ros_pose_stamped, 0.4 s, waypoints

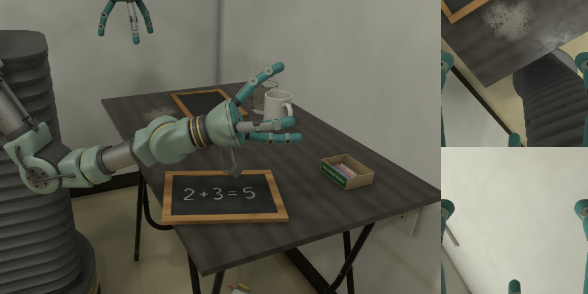R 603 -568 225, 82 -47 34, 53 84 -11, 142, tips 0 -82 147, 71 41 147, -71 41 147. L 451 36 250, 0 0 -100, 0 -100 0, 142, tips 0 82 147, 71 -41 147, -71 -41 147. Camera 204 -1155 499, 37 81 -45, 92 -40 3
right_pose: {position: {x: 0.6029, y: -0.5675, z: 0.2247}, orientation: {x: 0.115, y: 0.563, z: -0.259, w: 0.776}}
right_gripper: {position: 0.1421}
right_thumb: {thumb_x: 0.0000, thumb_y: -0.0818, thumb_z: 0.1467}
right_index: {index_x: 0.0708, index_y: 0.0409, index_z: 0.1467}
right_middle: {middle_x: -0.0707, middle_y: 0.0408, middle_z: 0.1467}
left_pose: {position: {x: 0.4514, y: 0.0365, z: 0.2504}, orientation: {x: -1.000, y: -0.001, z: 0.000, w: 0.001}}
left_gripper: {position: 0.1421}
left_thumb: {thumb_x: 0.0000, thumb_y: 0.0820, thumb_z: 0.1466}
left_index: {index_x: 0.0711, index_y: -0.0411, index_z: 0.1465}
left_middle: {middle_x: -0.0711, middle_y: -0.0410, middle_z: 0.1465}

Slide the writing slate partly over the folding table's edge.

right_pose: {position: {x: 0.6458, y: -0.5524, z: 0.1747}, orientation: {x: -0.199, y: 0.716, z: -0.347, w: 0.572}}
right_index: {index_x: 0.0707, index_y: 0.0408, index_z: 0.1468}
right_middle: {middle_x: -0.0707, middle_y: 0.0408, middle_z: 0.1468}
